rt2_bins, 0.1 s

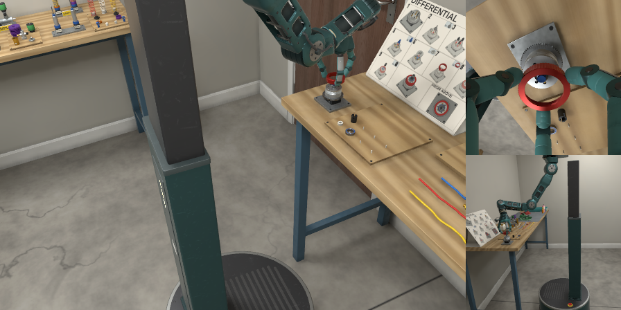R 455 221 95, 0 0 -100, 64 -77 0, 54, tips 0 -34 152, 31 18 152, -31 18 152. Base. Camera -255 -895 830, 23 75 -63, 94 -35 -6

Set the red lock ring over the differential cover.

0 128 128 128 128 128 128 187 128 128 128 128 128 128 128 128 128 128 128 128
